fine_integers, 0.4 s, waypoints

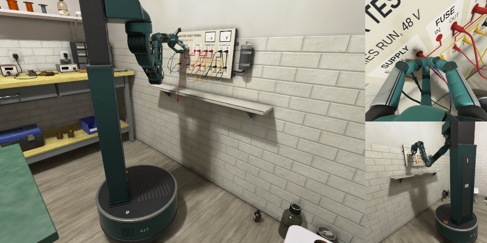R 455 384 1114, 85 10 -53, -36 -63 -69, 2, tips 0 -8 153, 8 5 153, -10 5 153. Base. Camera -40 -1054 1133, 30 88 -37, 95 -32 1
45452,38383,111382,-21814,9597,-11476,211,0,-772,15260,811,468,15308,-951,549,15290,0,0,0

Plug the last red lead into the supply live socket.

46475,38791,111477,-21831,9605,-11470,0,0,-79,14947,30,-21,14827,-175,63,14818,2,0,0
